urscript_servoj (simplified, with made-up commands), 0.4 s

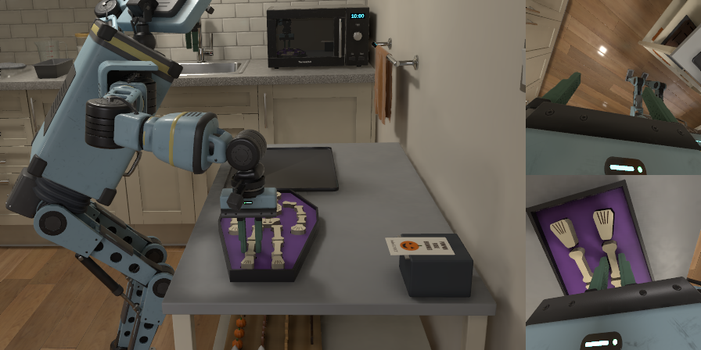R joints 118 112 -94 81 -86 82 80, 228 -753 31, 1 1 -100, -93 36 0, 19. L joints 37 120 19 105 126 -102 24, 376 441 321, 0 0 -100, 0 -100 0, 110. Torso joints 320. Base. Camera -89 -1840 555, 29 91 -31, 95 -31 -3
right: servoj([2.0570, 1.9546, -1.6342, 1.4125, -1.4991, 1.4329, 1.3886])
right: rq_move(211)
left: servoj([0.6416, 2.0873, 0.3399, 1.8399, 2.1919, -1.7826, 0.4114])
left: rq_move(0)
set_torso([0.320])
set_base([0.000, 0.000, 0.0000])

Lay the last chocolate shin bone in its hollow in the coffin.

right: servoj([2.0789, 1.9733, -1.5239, 1.4420, -1.5282, 1.5604, 1.4068])
left: servoj([0.6414, 2.0864, 0.3391, 1.8406, 2.1911, -1.7821, 0.4115])
set_base([0.000, 0.000, -0.0002])
